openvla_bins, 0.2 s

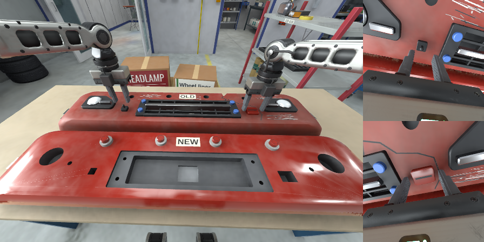R 295 -54 515, 0 75 66, 100 2 -2, 63. L -237 -87 495, 1 73 69, 100 1 -2, 39. Base. Head 0 45. Camera 348, 0 -71 -71

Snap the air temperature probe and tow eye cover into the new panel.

128 131 132 127 128 128 146 124 138 143 127 127 129 92 128 128 128 128 128
